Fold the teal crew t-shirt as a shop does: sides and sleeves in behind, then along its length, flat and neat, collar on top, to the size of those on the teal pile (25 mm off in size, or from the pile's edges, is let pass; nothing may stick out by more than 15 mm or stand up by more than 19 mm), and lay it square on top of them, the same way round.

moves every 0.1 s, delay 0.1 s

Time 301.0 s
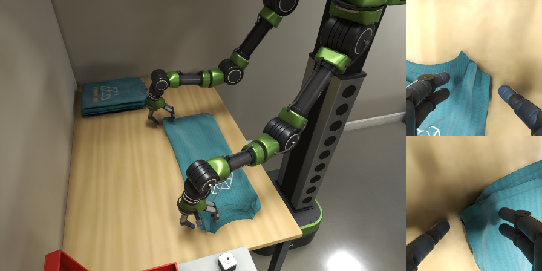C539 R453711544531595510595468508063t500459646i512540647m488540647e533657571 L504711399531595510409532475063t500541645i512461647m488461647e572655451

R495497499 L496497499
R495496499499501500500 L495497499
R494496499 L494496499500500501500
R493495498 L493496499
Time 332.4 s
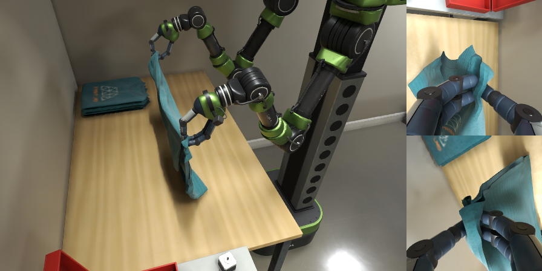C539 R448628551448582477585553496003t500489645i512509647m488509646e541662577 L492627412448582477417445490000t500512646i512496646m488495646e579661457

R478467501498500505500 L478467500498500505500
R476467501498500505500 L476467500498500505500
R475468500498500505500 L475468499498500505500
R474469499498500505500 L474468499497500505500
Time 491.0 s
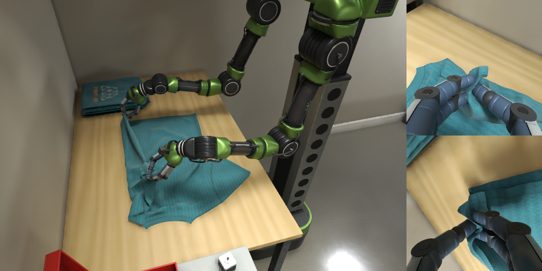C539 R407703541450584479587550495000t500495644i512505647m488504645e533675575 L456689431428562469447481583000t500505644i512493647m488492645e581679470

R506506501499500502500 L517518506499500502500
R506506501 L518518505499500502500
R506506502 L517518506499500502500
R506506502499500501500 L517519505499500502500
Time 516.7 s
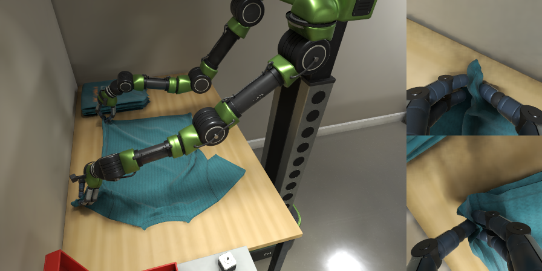C539 R381707537474596489597526499000t500495644i512505647m488504645e497665564 L393710420451585479443487581027t500522645i512479646m488477646e509643446

L502500501500500501500t500506500m500495500
L502499501i500499500
hold
hold
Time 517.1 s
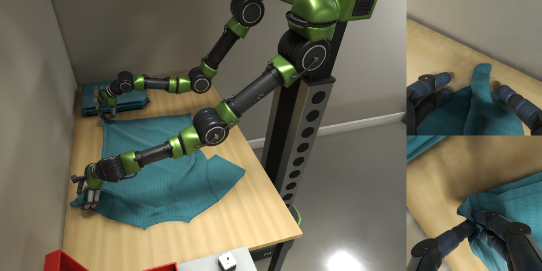C539 R381707537474596489597526499000t500495644i512505647m488504645e497665564 L393711420450584479443486581059t500539645i512462646m488462646e510643446

L502498501
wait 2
L503498501
hold
L503497501
L503495501501499499500
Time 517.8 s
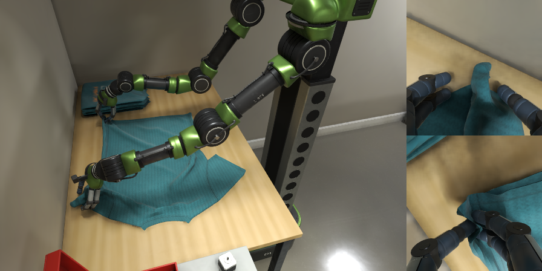C539 R381707537474596489597526499000t500495644i512505647m488504645e497665564 L393711420450584479443486581059t500539645i512462646m488462646e510644446

L504492501502498498500
L504488501502498498500
L506485501503498498500
L507483501503498497500
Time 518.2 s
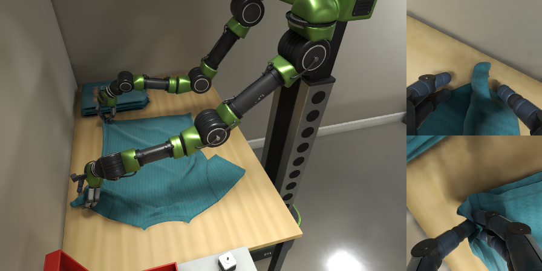C539 R381707537474596489597526499000t500495644i512505647m488504645e497665564 L394708420452586480441486579059t500539645i512462646m488462646e511646447

L508483501503498497500
L508484501502497497500
L509486501503497497500
L509488500504494497500
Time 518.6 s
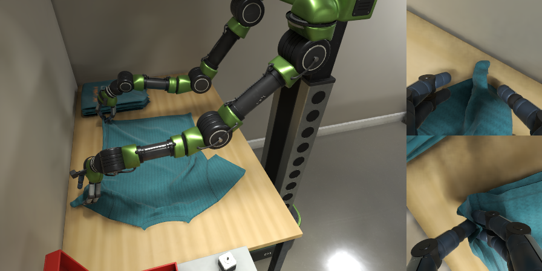C539 R381707537474596489597526499000t500495644i512505647m488504645e497665564 L396703420456588481438486577059t500539645i512462646m488462646e513648447

L510490499506490496500
L511491498507487496500
L512492497507486496500
L513492496507486496500
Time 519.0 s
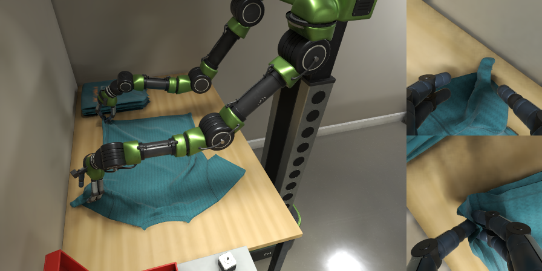C539 R381707537474596489597526499000t500495644i512505647m488504645e497665564 L400699420463591483427483566059t500539645i512462646m488462646e515650448

L515493495507487495500
L515493495507487495500
L515494494507486495500
L515495494507486496500
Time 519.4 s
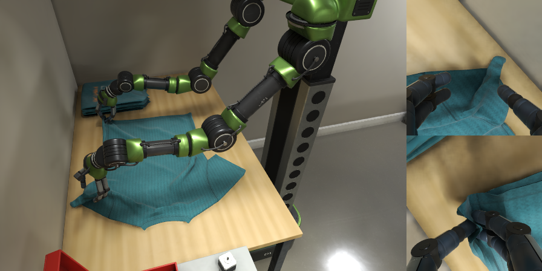C539 R381707537474596489597526499000t500495644i512505647m488504645e497665564 L405697418471595486416482552059t500539645i512462646m488462646e517652448

L516496494507486496500
L515496494508487495500
L514496495507487495500
L513497496506487496500
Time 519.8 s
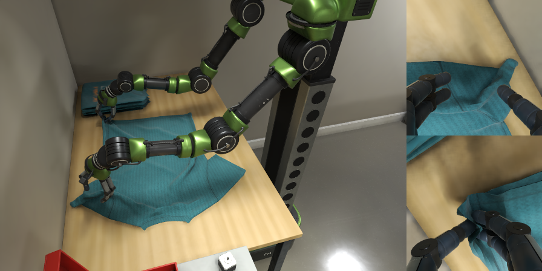C539 R381707537474596489597526499000t500495644i512505647m488504645e497665564 L410697416478597490409483537059t500539645i512462646m488462646e519654447

L512499497505487496500
L512500497504488496500
L511501497503489496500
L511503498503489496500
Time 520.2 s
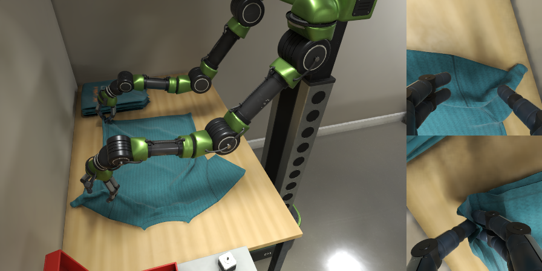C539 R381707537474596489597526499000t500495644i512505647m488504645e497665564 L414696415484598493403486522059t500539645i512462646m488462646e520655447

L510503498503489496500
L510504498503489496500
L510504498503489496500
L510506499503489496500
